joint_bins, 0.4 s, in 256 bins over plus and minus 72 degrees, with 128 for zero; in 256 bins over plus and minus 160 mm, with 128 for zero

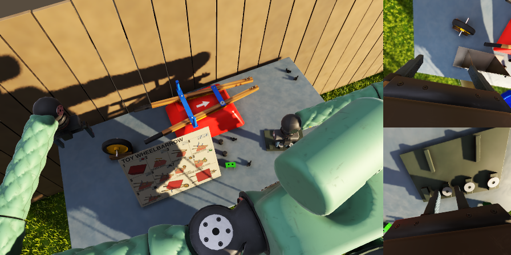R joints 61 63 -108 129 -131 67 -82, 441 -275 28, 0 0 -100, -35 -94 0, 35. L joints 86 85 -85 110 90 -92 25, 628 602 403, 0 0 -100, 0 -100 0, 110. Torso joints 793. Base. Camera -5 283 1303, 49 -11 -87, -35 -93 -8

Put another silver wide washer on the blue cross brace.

128 128 128 128 128 128 128 0 128 128 128 128 128 128 128 255 128 128 128 128
